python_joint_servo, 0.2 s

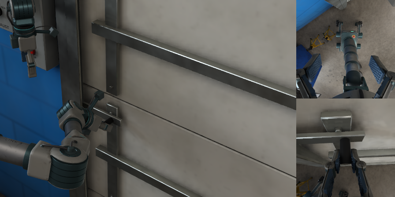R joints 83 41 -99 119 -147 53 -113, 528 -53 989, 64 38 -67, 52 -85 1, 21. L joints 122 31 -88 122 -58 91 -88, 308 63 1202, 0 0 -100, 0 -100 0, 96. Torso joints 414. Camera 105 -1369 2052, 34 76 -56, 92 -38 4
right.servo_j([1.445, 0.715, -1.732, 2.074, -2.560, 0.932, -1.981])
right.gripper.move(0.021)
left.servo_j([2.121, 0.538, -1.531, 2.137, -1.018, 1.585, -1.527])
left.gripper.move(0.096)
torso.move(0.414)

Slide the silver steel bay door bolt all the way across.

right.servo_j([1.439, 0.686, -1.727, 2.083, -2.565, 0.954, -1.964])
right.gripper.move(0.001)
